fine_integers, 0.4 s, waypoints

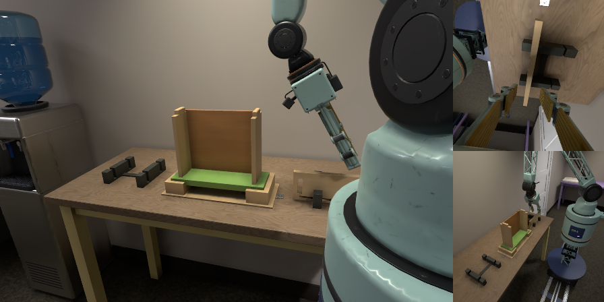R 72 -446 155, -50 0 -87, 0 -100 0, 60. Camera 168 299 431, 30 -89 -34, -95 -30 -5
7171,-44617,15507,30336,0,-8158,6001

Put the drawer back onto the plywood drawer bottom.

7133,-44556,12554,30365,-123,-8006,4000
